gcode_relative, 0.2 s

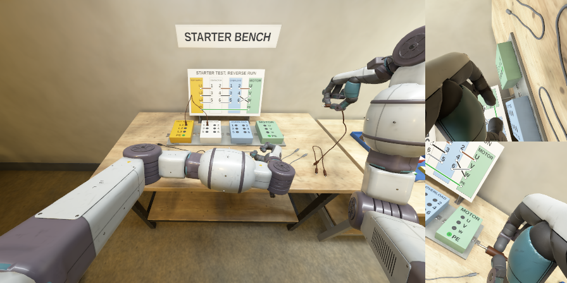R 680 -462 340, 1 4 -100, 100 3 1, 0, tips 23 43 133, 27 69 135, 9 56 78. L 661 -219 121, 79 44 -42, -51 86 -5, 11, tips 24 -36 133, 26 -81 135, 8 -54 93. Base. Head 0 43. Camera 179 -1 622, 73 0 -68, 0 -100 0

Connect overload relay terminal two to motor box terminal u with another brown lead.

T1 G91 G1 X-1.3 Y43.5 Z16.3 A0.2 B0.0 C6.4 S0.2
T2 G91 G1 X0.2 Y-2.5 Z0.7 A0.0 B0.0 C0.0 S11.3
